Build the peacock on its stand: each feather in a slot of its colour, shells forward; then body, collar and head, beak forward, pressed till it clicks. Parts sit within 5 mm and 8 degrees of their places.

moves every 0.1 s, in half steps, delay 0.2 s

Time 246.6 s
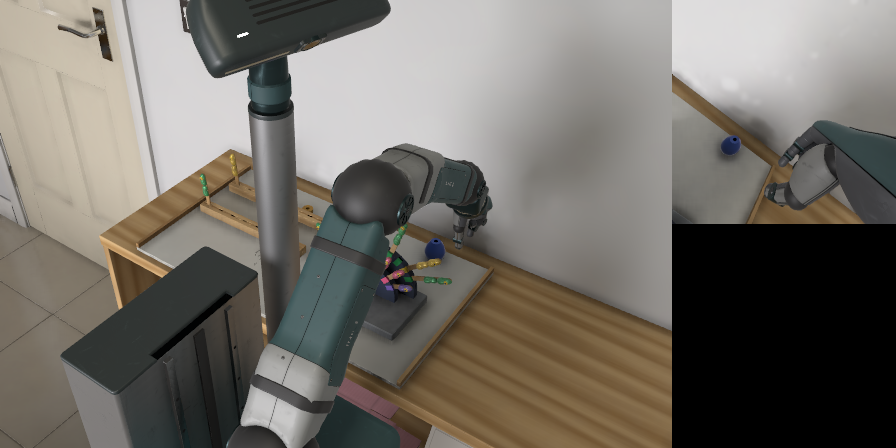C539 R564733530493600506562500579016t515525625i515569626m506544574e511641435

B474500500
B466500500
B459500501
B453500501
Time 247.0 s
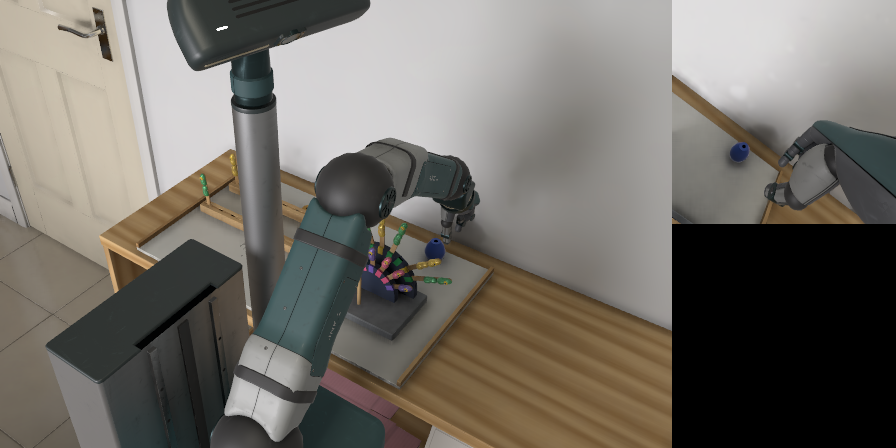C539 R557733535493600506562500579016t515525625i515569626m506544574e506641439

B447500501
B441500501
B436500501
B432500501
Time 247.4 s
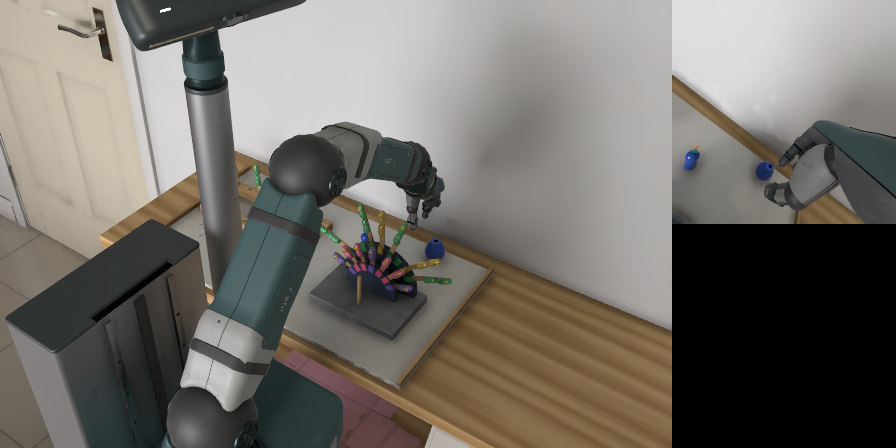C539 R541733547493600506562500579016t515525625i515569626m506544574e491641450

B429500501
B427500501
B425500501
B424500501
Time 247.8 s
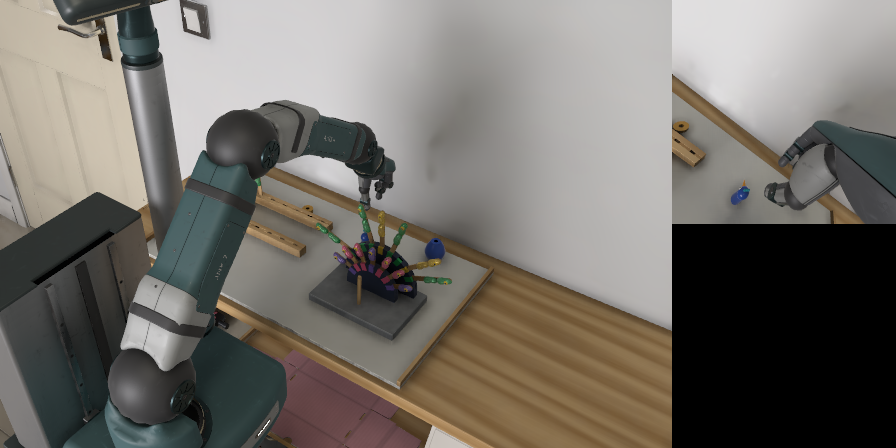C539 R517733564493600506562500579016t515525625i515569626m506544574e469641467

B424500501
B425500501
B426500501
B429500501
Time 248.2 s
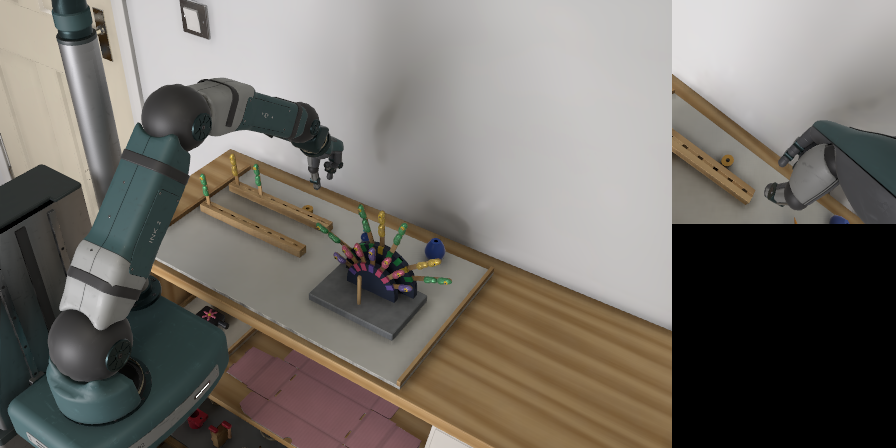C539 R492733582493600506561500579016t515525625i515569626m506544574e443641485

B432500501
B436500501
B441500501
B446500501
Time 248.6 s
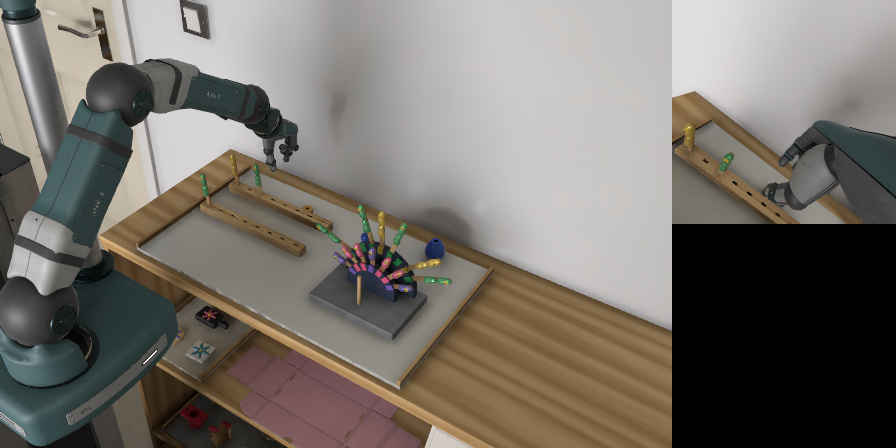C539 R468733599493600506561500579016t515525625i515569626m506544574e419641502

B452500501
B458500500
B465500500
B473500500
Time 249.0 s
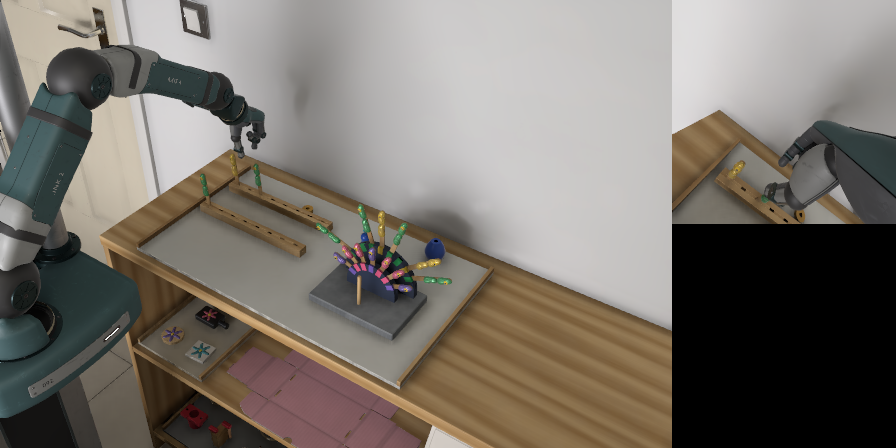C539 R450733612493600506561500579016t515525625i515569626m506544574e401641515

B481500501
B489500500
hold
hold
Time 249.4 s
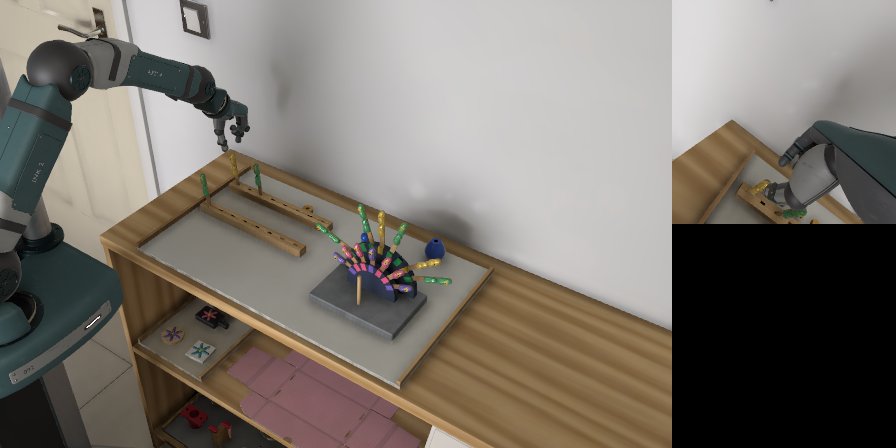C539 R441733618493600506561500579016t515525625i515569626m506544574e391641522

hold
hold
hold
hold
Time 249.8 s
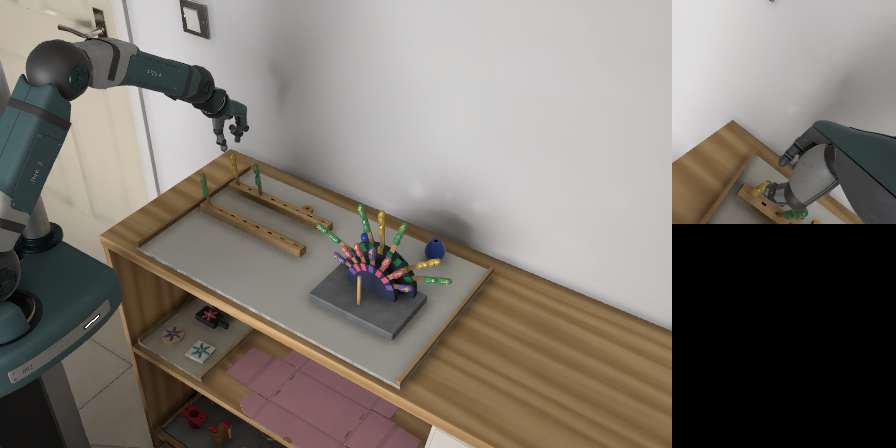C539 R441733619493600506561500579016t515525625i515569626m506544574e390641523

R506516498
R510532499500502500500
R510540499
R504536499
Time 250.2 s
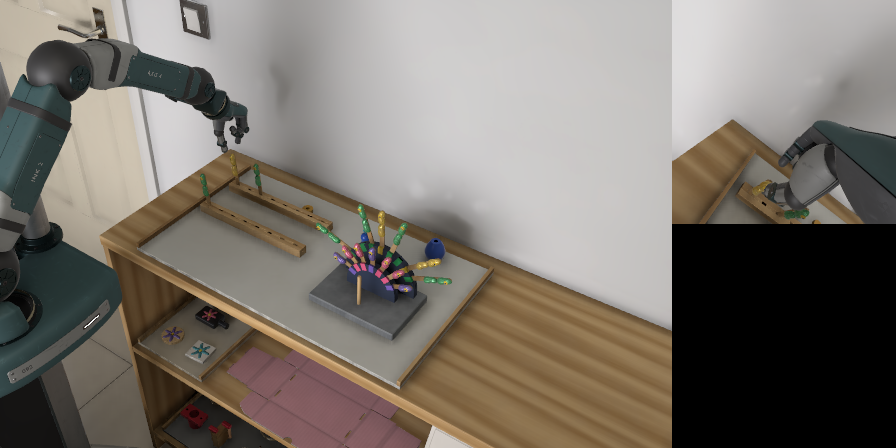C539 R442735618493600506561500579016t515525625i515569626m506544574e390641523

R500528500
R498522501
R500512500
hold
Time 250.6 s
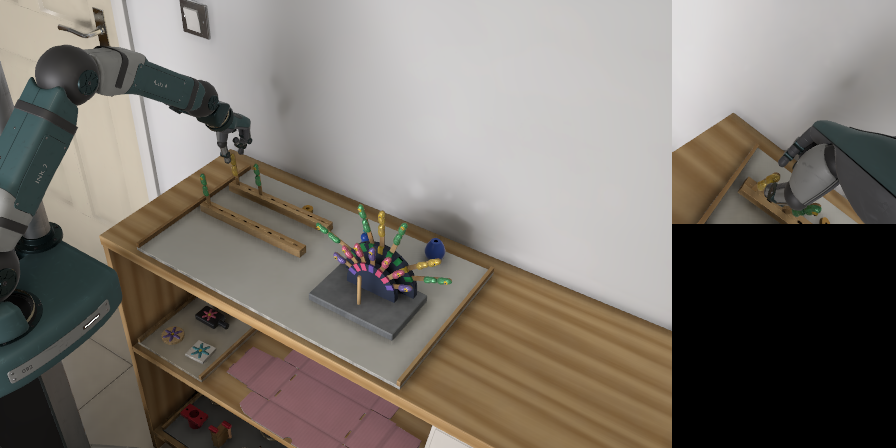C539 R442742618493600506562500579016t515525625i515569626m506544574e392644526

hold
hold
R500500500
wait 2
Rt500507500i500494500
hold
Ri500494500
Rt500505500i500494500
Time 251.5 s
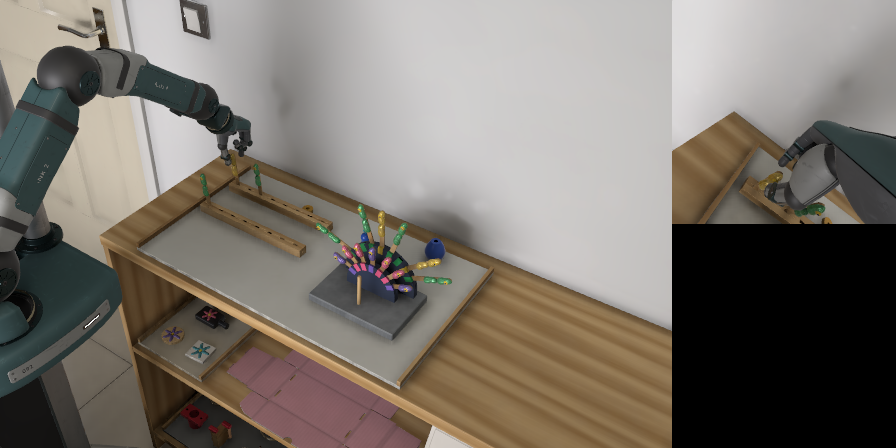C539 R443743619493600506562500579015t515526625i515568626m506544574e392645526

Rt500505500i501494500
Rt500505500i501494500
Rt500505500i501494500
Rt500501499i500498499
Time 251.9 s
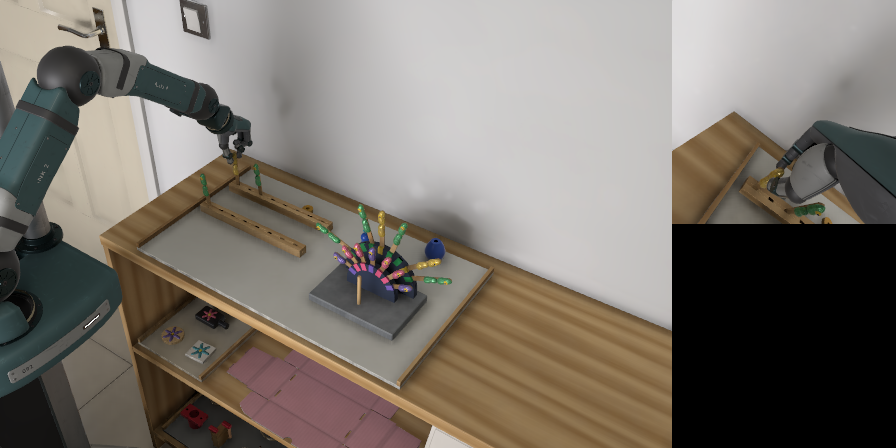C539 R443743619493600506562500579003t515533625i515560626m506544574e392645526

R500496500t500501499i500498499m500500499
R500490500
R500482500
R499478498m500499499
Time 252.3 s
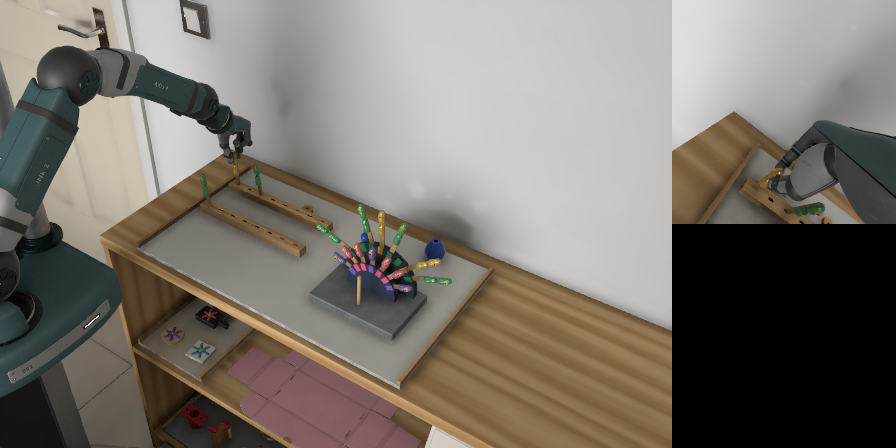C539 R443743619493600506562500579001t515535625i516557626m506544574e392645526

R499484498
R500492500
hold
hold
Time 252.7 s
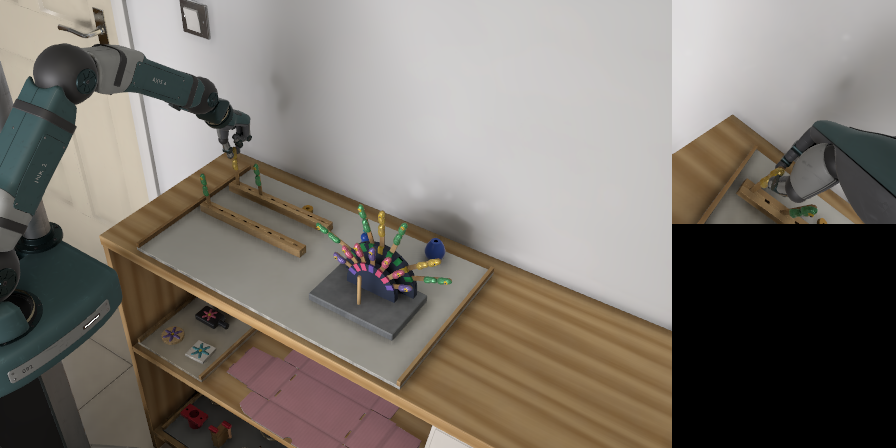C539 R442739618493600506562500579001t515535624i516557626m506543573e392643525

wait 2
R499486498
R499472496
R495460478499498498500
R493456456499496496500
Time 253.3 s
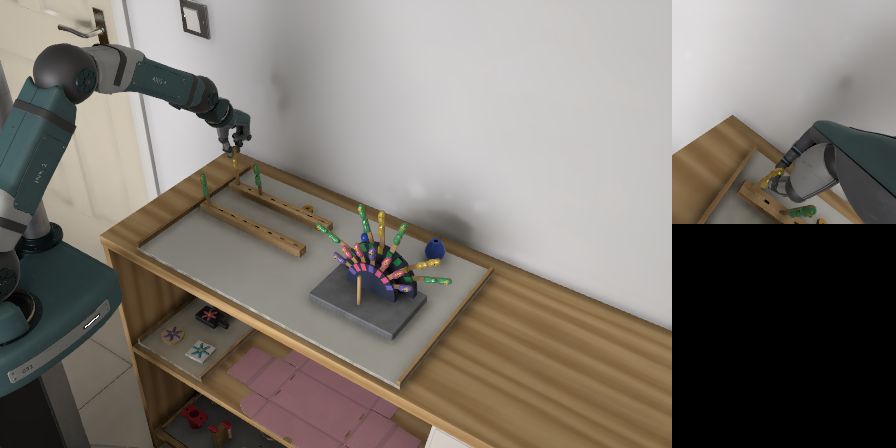C539 R443738619493600506562500579001t515535624i516557626m506543573e392643525

R494464426498496492500
R501476408499496490500
R526486408498498486500
R556492418496500487500
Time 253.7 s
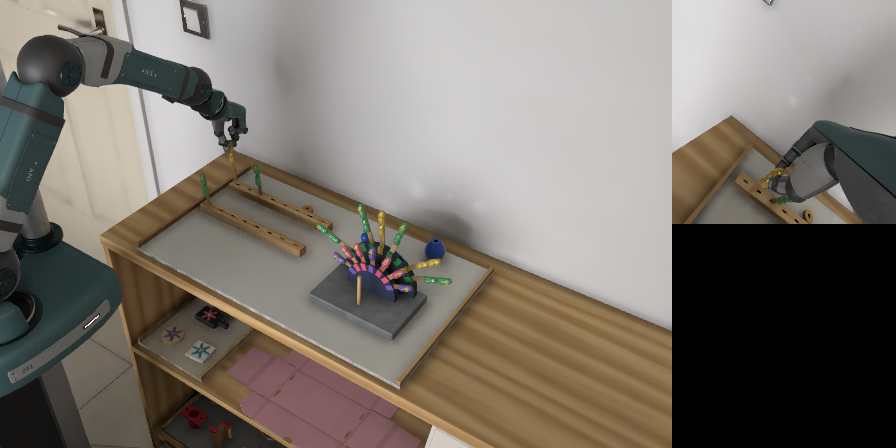C539 R442730610496600505560498580001t515535624i516557626m506543573e388635517

R576498428496502487500
R587500435495502485500
R589500437493502485500
R592500438494504487500
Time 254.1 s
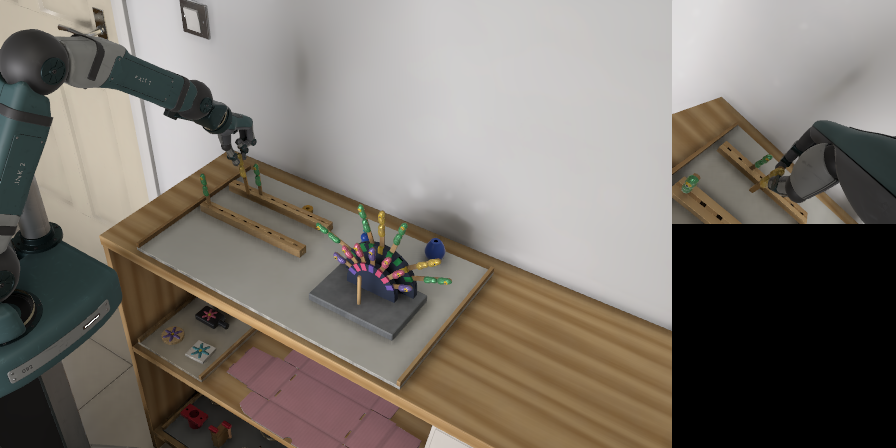C539 R451728593506600504560494580001t515535624i516557626m506543573e388630508

R592502438494504487500
R589500437493504485500
R589500437493502485500
R591500436493502485500
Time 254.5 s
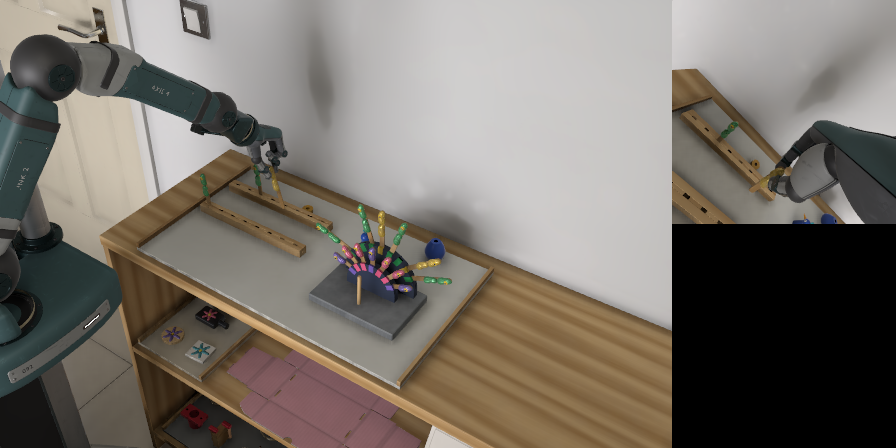C539 R469729581515599499561492579001t515535624i516557626m506543573e393631505

R591502436491502486500
R592500438491502486500
R589500437491502486500
R588500439491502486500
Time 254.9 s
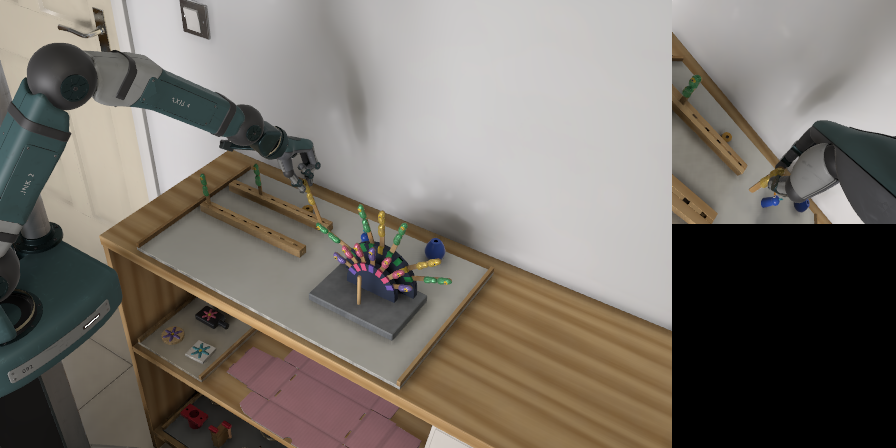C539 R488729568525597494561490578001t515535624i516557626m506543573e400633502

R574500448493502490500
R556500459495502491500
R530498476
hold
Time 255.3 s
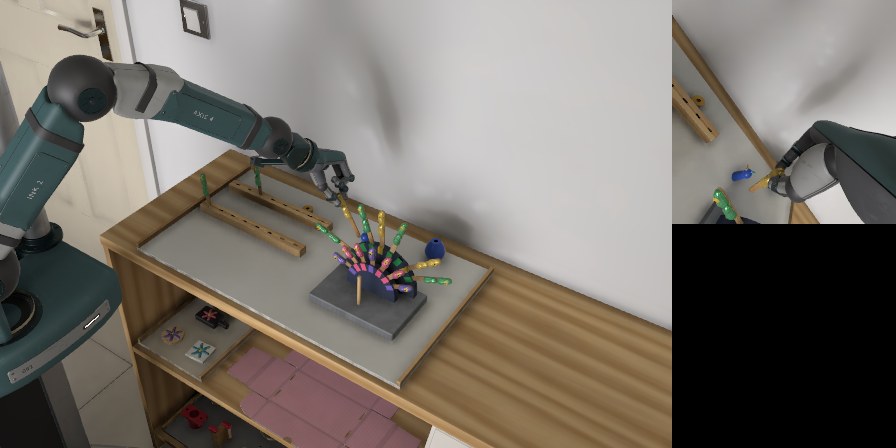C539 R505729556533594487561489578001t515535624i516557626m506543573e407637500

R501500497
hold
hold
hold
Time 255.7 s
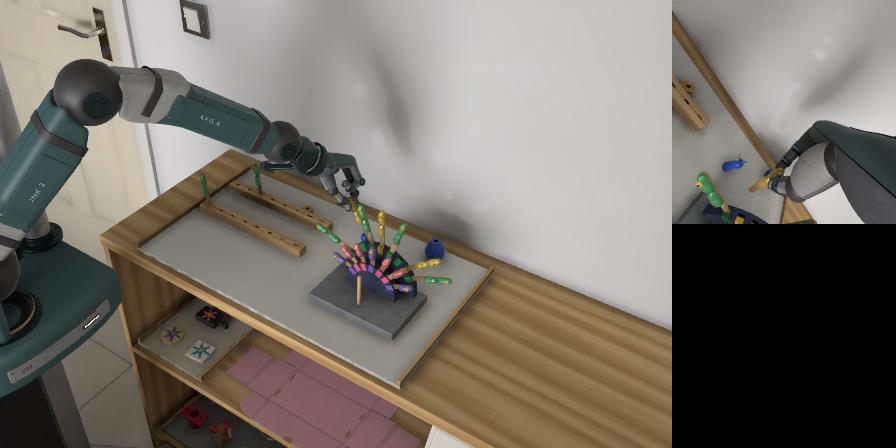C539 R509729553535593486562488578001t515535624i516557626m506543573e409637499

B497500500
B489500500
B477500500
B464500500
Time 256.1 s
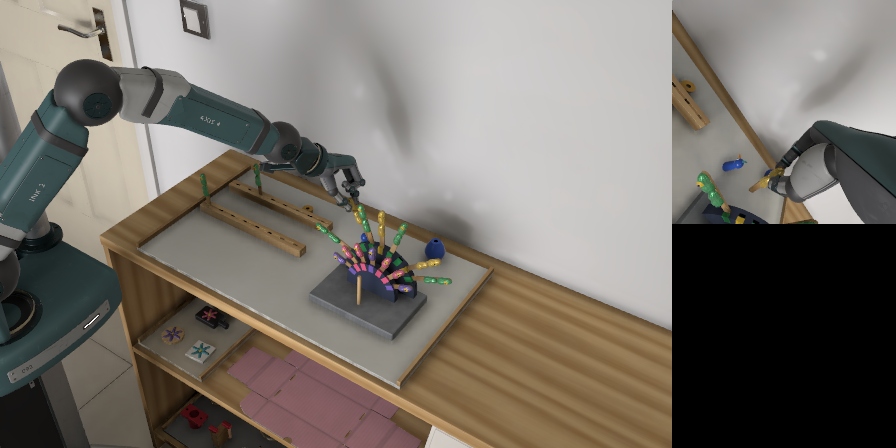C539 R509729554535593486562488578001t515535624i516557626m506543573e409638499

B453500500
R498498501 B445500500
B438500500
B433500500
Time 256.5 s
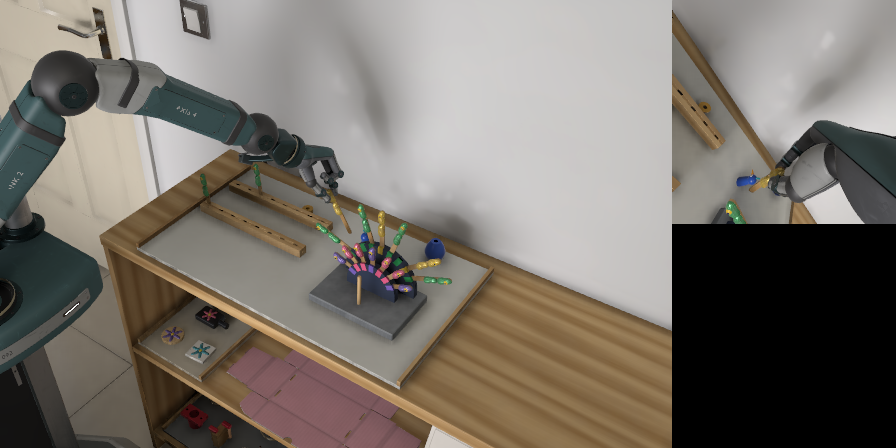C539 R496729563535593486562488578001t515535624i516557626m506543573e398638507

B431500500
B432500500
B435500500
B440500500
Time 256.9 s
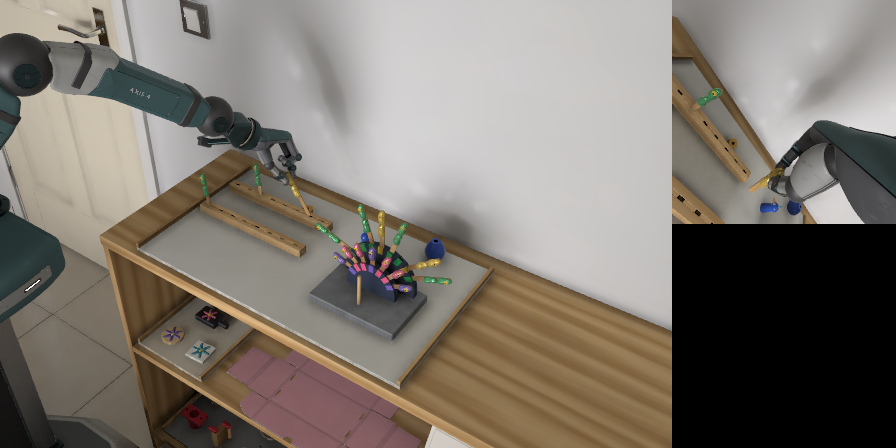C539 R473729579535593486562488578001t515535624i516557626m506543573e376638522

B447500500
B457500500
B468500500
B481500500
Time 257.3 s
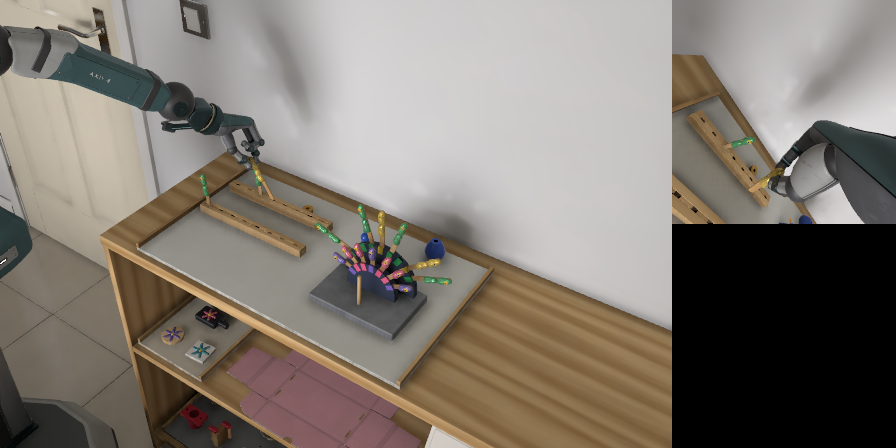C539 R454729593535593486562488578001t515535624i516557626m506543573e356638537

hold
hold
hold
hold
